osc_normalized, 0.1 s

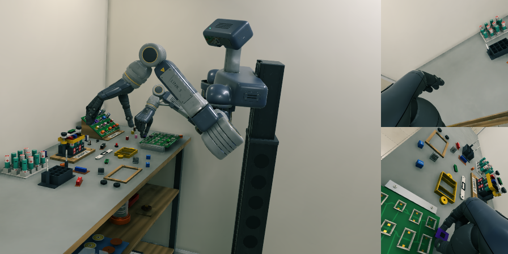R 411 -386 52, 9 -5 -99, 40 92 0, 5, tips 15 32 124, 16 60 125, 7 44 64, -10 41 57, -22 41 51. L 394 428 330, 0 0 -100, -100 0 0, 96, tips 15 12 123, 21 -106 124, 4 -106 125, -13 -107 122, -28 -104 102. Base. Camera 133 1589 650, 2 -97 -26, -100 -5 9

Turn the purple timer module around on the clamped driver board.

[-0.002, 0.000, -0.006, 0.012, 0.012, 0.216, 1.00, 0.000, 0.000, 0.000, 0.000, 0.000, 0.000, 0.000, 0.000, 0.000, 0.000, 0.000, 0.000, 0.000, 0.000, 0.000, 0.000, 0.000, 0.000, 0.000, 0.000, 0.000, -1.00, 0.000, 0.000, 0.000, 0.000, 0.000, 0.000, 0.000, 0.000, 0.000, 0.000, 0.000, 0.000, 0.000, 0.000, 0.000, 0.000, 0.000, 0.000]
